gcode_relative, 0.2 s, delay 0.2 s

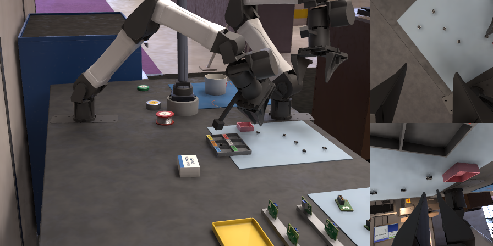R 218 193 39, -45 54 -71, -77 -64 1, 18. L 216 338 159, 35 0 -93, -63 -74 -24, 75. Camera 1500 -99 502, -94 7 -34, 7 100 1

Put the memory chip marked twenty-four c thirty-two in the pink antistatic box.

T1 G91 G1 X-1.6 Y1.0 Z-8.4 A0.7 B-0.2 C0.5 S17.3
